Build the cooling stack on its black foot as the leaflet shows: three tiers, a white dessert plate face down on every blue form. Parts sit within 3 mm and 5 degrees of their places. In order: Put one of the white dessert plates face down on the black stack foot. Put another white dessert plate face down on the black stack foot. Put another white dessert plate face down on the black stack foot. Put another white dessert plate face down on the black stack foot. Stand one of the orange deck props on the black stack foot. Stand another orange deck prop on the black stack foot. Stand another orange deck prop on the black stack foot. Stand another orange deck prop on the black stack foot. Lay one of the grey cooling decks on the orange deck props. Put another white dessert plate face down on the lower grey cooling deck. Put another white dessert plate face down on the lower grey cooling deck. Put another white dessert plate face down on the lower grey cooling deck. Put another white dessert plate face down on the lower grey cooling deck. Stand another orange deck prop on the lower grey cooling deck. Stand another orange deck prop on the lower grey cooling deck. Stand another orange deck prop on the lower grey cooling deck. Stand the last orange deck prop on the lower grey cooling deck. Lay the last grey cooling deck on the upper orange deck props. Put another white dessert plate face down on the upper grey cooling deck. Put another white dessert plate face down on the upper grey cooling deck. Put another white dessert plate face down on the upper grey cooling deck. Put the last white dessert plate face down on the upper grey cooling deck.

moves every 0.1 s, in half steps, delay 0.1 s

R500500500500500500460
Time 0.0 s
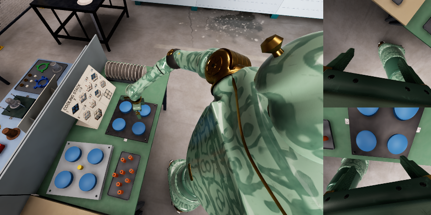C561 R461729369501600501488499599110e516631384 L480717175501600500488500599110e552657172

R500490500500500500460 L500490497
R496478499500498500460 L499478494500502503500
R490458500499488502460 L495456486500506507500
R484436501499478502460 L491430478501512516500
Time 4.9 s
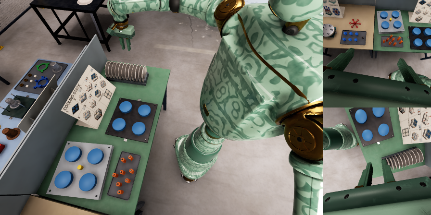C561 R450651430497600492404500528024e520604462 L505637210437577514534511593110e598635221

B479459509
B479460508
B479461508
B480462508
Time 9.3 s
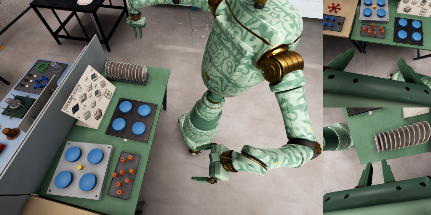C561 R458678486498600491402500519024e524629522 L532664272436577508525511596110e633649284

R500540500e499540502 L502540501e504534498
R500542500e499540502 L500540500e502534497
R500540500e499540502 L500540500e502534497
R500542500e499542502 L501542498e504536498
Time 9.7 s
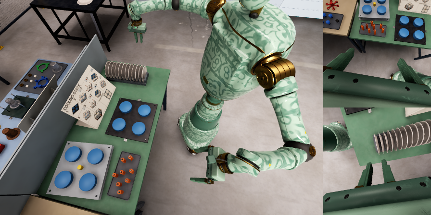C561 R458688486498600491402500519024e524641522 L532675272436577508525511596110e634659283

R502540501e499540502 L500540500e502536497
R502542501e499542502 L502542501e501538498
R500540500e499542502 L502542501e501536498
R500542500e497542500 L500542500e501536498
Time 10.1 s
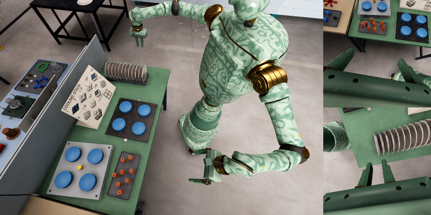C561 R458697486498600491402500519024e524648523 L532683272436577508525511596110e634665283

R500540500e499540502 L500540500e501536498
R502538501e499538502 L500538500e501536498
R502536501e499536502 L502536501e500534497
R500542500e497538500 L502540501e501536498
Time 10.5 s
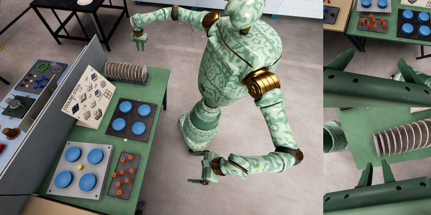C561 R458707486498600492402500519024e524658523 L532693272436577508525511596110e635675282

R500544500e497540500 L500542500e500538500
R500538500e499538502 L500540500e498536499
R503536500e498536503 L501538498e498536499
R502538501e498538503 L501538498e498538499
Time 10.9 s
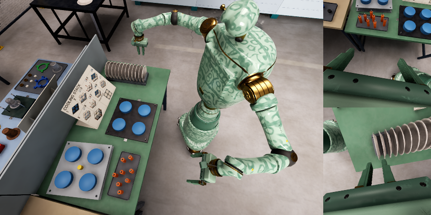C561 R458716486498600491402500519024e523667524 L532702272436577508525511596110e635683282

R500540500e496540502 L500538500e498538499
R500540500e496540502 L502540501e498540499
R500542500e498540503 L502544501e500542500
R500542500e498540503 L500542500e498542499
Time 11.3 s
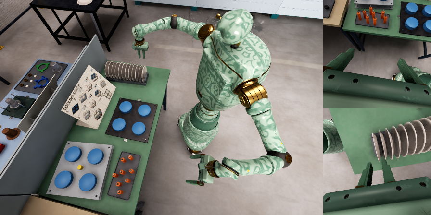C561 R458725486498600492402500519024e523676525 L532711272436577508525511596110e635692282

R502542501e498540503 L500542500e497542500
R503540500e498540503 L500540500e499540502
R500536500e496536502 L502538501e500538500
R500532500e496536502 L503532500e498538499
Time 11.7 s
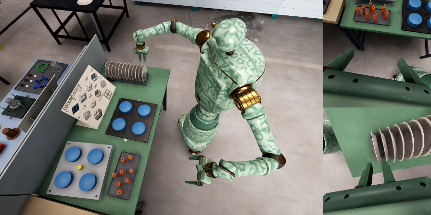C561 R458733486498600491402499519024e523683525 L532719272436577508525511596110e635699282

R502526501e498534503 L500526500e497534498
R502520501e498522503 L500518500e498522499
R500512500e499512502 L502512501e501512498
hold
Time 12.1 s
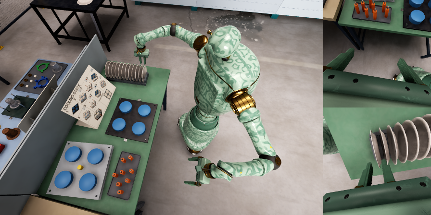C561 R458739486498600492402500519024e522690526 L532725272436577508525511596110e635707282

R503502500
hold
hold
hold
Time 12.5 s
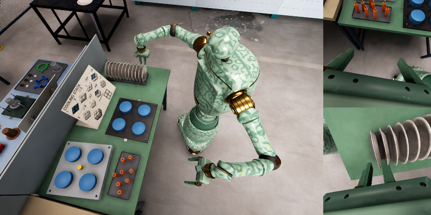C561 R458739486498600491402499519024e522690526 L532726272436577508526511596110e635707282

R501514496500498497500
R499528492
R499536492
R500536493500498500500
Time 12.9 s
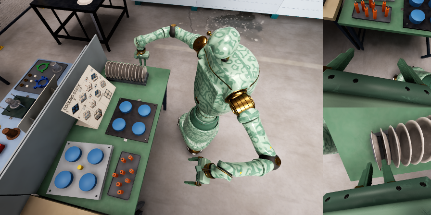C561 R458745485499600491402501518024e522692525 L532726272436577508525511596110e635707282

R501530496
R501524498500500500500
R501514498
hold
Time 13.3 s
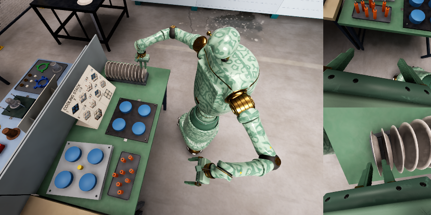C561 R458750484500600491402501518024e521694525 L532726272436577508526511596110e635707282

hold
R500498500500500500476
hold
hold
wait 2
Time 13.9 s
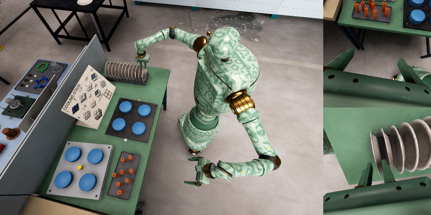C561 R458750484500600491402501518006e521694524 L532726272436577508526511596110e635707282

hold
R502498501
R502486501
R500466500
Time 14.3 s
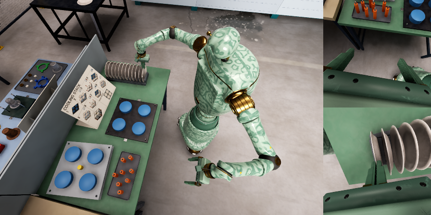C561 R458749484500600491402501518001e521693525 L532726272436577508526511596110e635707282

R500438500
R501416498
R500404490
R499402479
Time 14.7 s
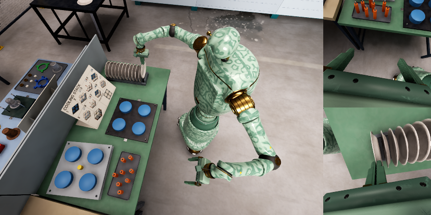C561 R458732483499600491402501518001e520689525 L532726272436577508525511596110e635707282

R493412457
R487428435500498503500
R480452414500496513500
R477476402500494523500
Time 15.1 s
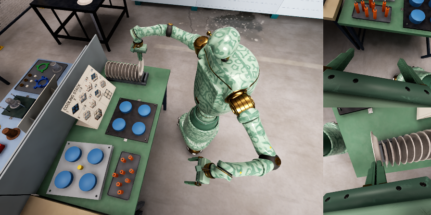C561 R455716470495599491401496516001e511685517 L532726272436577508525511596110e635707282

R475498398501492528500
R475512398500492533500
R475524398499492534500
R475530401499492534500e476552446
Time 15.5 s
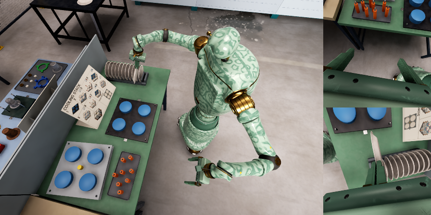C561 R450717450476597492403477511001e505689509 L532726272436577508525511596110e635707282

R475534401499490534500
R474538402499490534500
R474540405499492534500
R477544405499492534500
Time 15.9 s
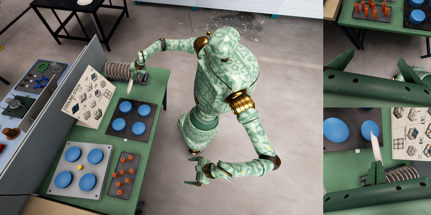C561 R443726426450586489413451504001e499703493 L532726272436577508525511596110e635707282

R477546407499490534500
R479548409501490536500
R478550410501490536500
R478550410501490536500
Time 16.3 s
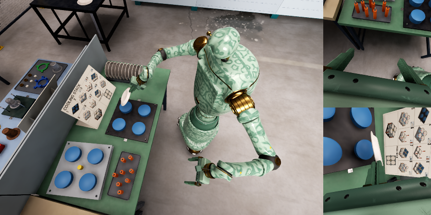C561 R439735408433573486426433499001e499711483 L532726272436577508525511596110e635707282

R479552411501492536500
R481554413499492534500
R483556414499490534500
R483556417501490536500
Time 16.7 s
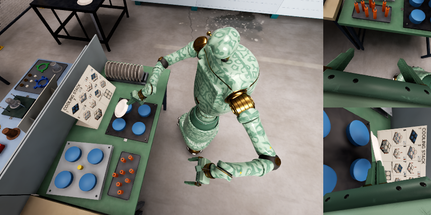C561 R434746388418554482446416495001e501719468 L532726272436577508525511596110e635707282

R485558421501490531500
R489556429501492526500e516508426
R492544451499494517500
R495530474
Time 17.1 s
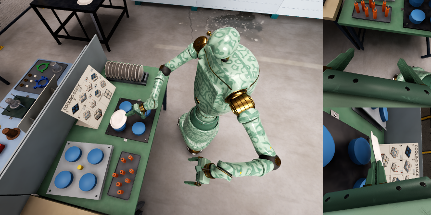C561 R430758371410536477465407491001e504723452 L532726272436577508525511596110e635707282

R500518490 L502498501
R501508498
hold
hold
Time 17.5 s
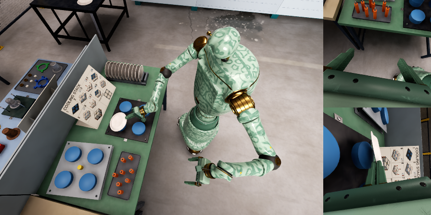C561 R430761369409535476467406491001e506723447 L532726272436577508525511596110e635707282

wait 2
R499510502
R497522500502500501500
R497526498
R498524499
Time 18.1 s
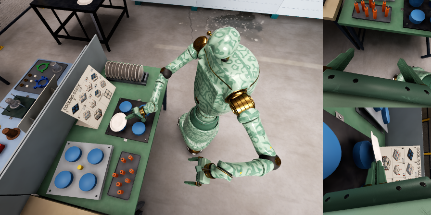C561 R429764369409534476467406491001e506724446 L533726272436577508525511596110e635707282

R499522502
R502518501
hold
hold
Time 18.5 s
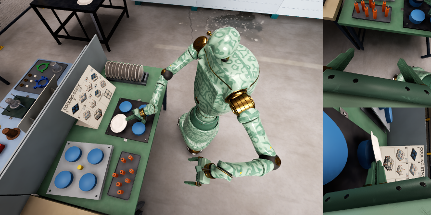C561 R429769369409534476467406491001e508725443 L532726272436577508525511596110e635707282

R500500500
hold
hold
hold
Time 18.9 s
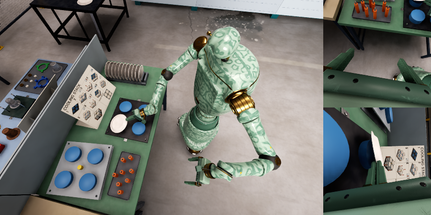C561 R429769369409534476467406491001e508725443 L532726272436577508526511596110e635707282

hold
hold
R500498503
hold
R502498501
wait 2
R500500500500500500540
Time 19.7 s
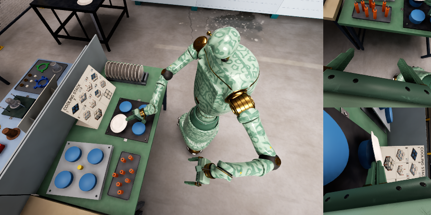C561 R429769369409534476467406491001e508725444 L532726272436577508526511596110e635707282

R500500500500500500540
R500498500500500500540
R502498501500500500540
R502498501500500500540
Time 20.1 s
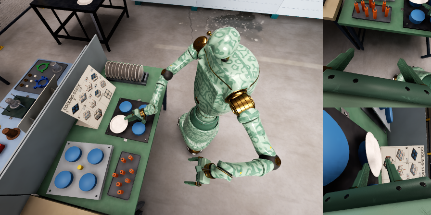C561 R429769369409534476467406491065e508725444 L532726272436577508526511596110e635707282

R500500500500500500516
hold
hold
R509494504
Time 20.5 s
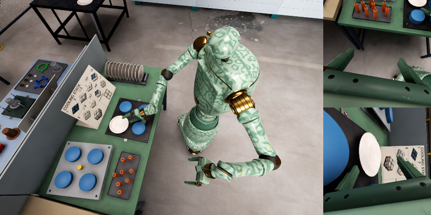C561 R429769369409534476467406491096e508725443 L532726272436577508525511596110e635707282

R521488509
R526476525499500494500
R522460554500502487500
R515452579500506480500e479490590
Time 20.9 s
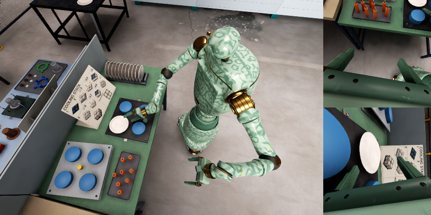C561 R433766371410536476465407491096e507726450 L532726272436577508526511596110e635707282

R513454592499508472500e481480594
R511458598500510467500
R511462604499510464500
R513466605499510464500
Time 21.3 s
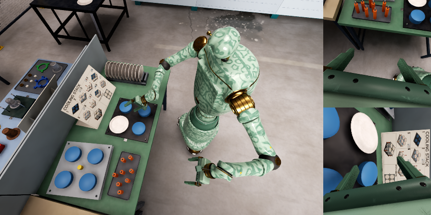C561 R436756391417553481447415493096e504723470 L532726272436577508526511596110e635707282

R513468605501510466500
R513470605499510464500e500458580
R515472606498510466500
R513472608499510464500
